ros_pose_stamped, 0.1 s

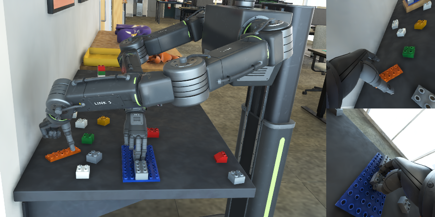R 413 164 22, 1 0 -100, 13 99 1, 25, tips 12 19 104, 19 57 105, 4 57 104, -9 36 47, -19 35 43. L 620 96 43, -18 -11 -98, -50 86 0, 57, tips 13 8 104, 13 -86 105, 5 -36 63, -8 -34 55, -18 -33 50. Base. Camera 606 955 465, -29 -89 -35, -96 28 7
right_pose: {position: {x: 0.4131, y: 0.1644, z: 0.0224}, orientation: {x: 0.065, y: 0.998, z: 0.002, w: 0.004}}
right_gripper: {position: 0.0250}
right_thumb: {thumb_x: 0.0122, thumb_y: 0.0194, thumb_z: 0.1042}
right_index: {index_x: 0.0188, index_y: 0.0571, index_z: 0.1046}
right_middle: {middle_x: 0.0044, middle_y: 0.0570, middle_z: 0.1039}
right_ring: {ring_x: -0.0088, ring_y: 0.0364, ring_z: 0.0473}
right_little: {little_x: -0.0188, little_y: 0.0349, little_z: 0.0426}
left_pose: {position: {x: 0.6203, y: 0.0960, z: 0.0427}, orientation: {x: 0.259, y: -0.960, z: 0.029, w: 0.099}}
left_gripper: {position: 0.0567}
left_thumb: {thumb_x: 0.0127, thumb_y: 0.0081, thumb_z: 0.1039}
left_index: {index_x: 0.0127, index_y: -0.0861, index_z: 0.1046}
left_middle: {middle_x: 0.0049, middle_y: -0.0364, middle_z: 0.0628}
left_ring: {ring_x: -0.0083, ring_y: -0.0342, ring_z: 0.0553}
left_little: {little_x: -0.0176, little_y: -0.0325, little_z: 0.0498}
base: {forward: 0.0000, left: 0.0000, turn_left: 0.000}

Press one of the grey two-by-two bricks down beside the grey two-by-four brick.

right_pose: {position: {x: 0.4136, y: 0.1641, z: 0.0205}, orientation: {x: 0.065, y: 0.998, z: 0.000, w: 0.002}}
right_gripper: {position: 0.0108}
right_thumb: {thumb_x: 0.0132, thumb_y: 0.0304, thumb_z: 0.1007}
right_index: {index_x: 0.0189, index_y: 0.0521, index_z: 0.1031}
right_middle: {middle_x: 0.0039, middle_y: 0.0520, middle_z: 0.1024}
right_ring: {ring_x: -0.0088, ring_y: 0.0365, ring_z: 0.0472}
right_little: {little_x: -0.0185, little_y: 0.0349, little_z: 0.0425}
left_pose: {position: {x: 0.6215, y: 0.0968, z: 0.0321}, orientation: {x: 0.259, y: -0.960, z: 0.029, w: 0.100}}
left_gripper: {position: 0.0411}
left_thumb: {thumb_x: 0.0127, thumb_y: -0.0046, thumb_z: 0.0958}
left_index: {index_x: 0.0127, index_y: -0.0743, index_z: 0.0970}
left_middle: {middle_x: 0.0049, middle_y: -0.0364, middle_z: 0.0627}
left_ring: {ring_x: -0.0083, ring_y: -0.0343, ring_z: 0.0553}
left_little: {little_x: -0.0173, little_y: -0.0325, little_z: 0.0497}
base: {forward: 0.0001, left: -0.0001, turn_left: 0.000}
